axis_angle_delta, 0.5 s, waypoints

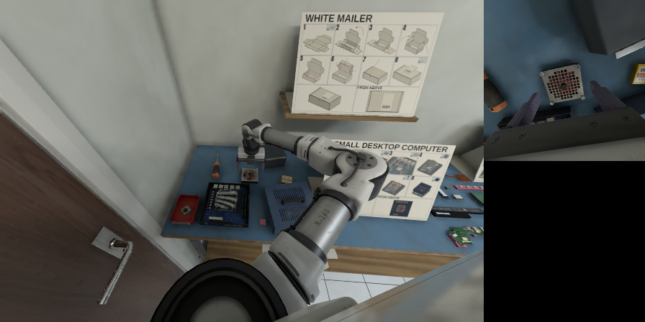R 726 -206 54, 0 0 -100, -33 -94 0, 96. Base. Head -16 45. Camera 248 -23 622, 68 -20 -71, -28 -96 0

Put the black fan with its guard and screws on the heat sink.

position: 0.1 0.1 -3.6
base: 0.0 0.1 0.1
head: 0.1 0.0
